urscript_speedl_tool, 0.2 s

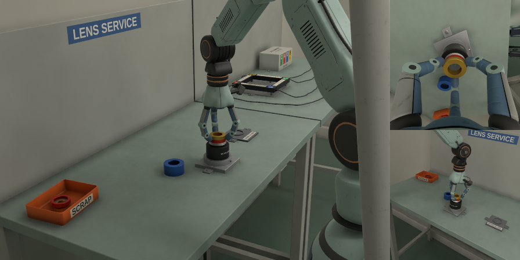R 55 494 1273, 0 100 1, 15 1 -99, 46, tips 0 -32 146, 26 15 147, -26 15 146. Base. Camera 590, -1 35 94, 100 2 0

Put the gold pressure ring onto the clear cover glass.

speedl(in_tool([-0.013, 0.002, -0.072, 0.00, 0.00, -0.04]), a=5)
rq_move(109)
set_thumb([0.000, -0.099, 0.001])
set_index([0.089, 0.055, -0.004])
set_middle([-0.087, 0.049, 0.001])
set_base([0.000, 0.000, 0.00])
